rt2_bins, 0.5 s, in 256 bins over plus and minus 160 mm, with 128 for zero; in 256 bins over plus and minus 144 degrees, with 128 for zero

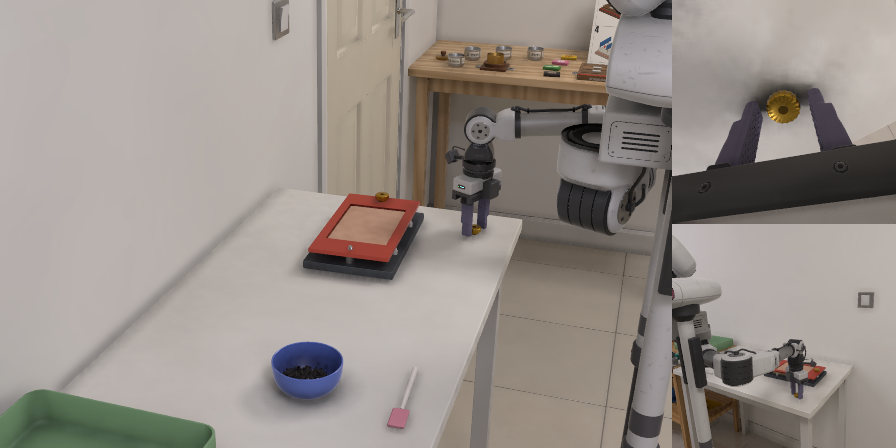R 493 -334 16, 0 -1 -100, -41 -91 0, 44. Base. Camera 182 1476 825, 30 -86 -41, -95 -33 0

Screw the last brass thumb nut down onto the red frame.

0 128 128 140 128 128 128 255 128 128 128
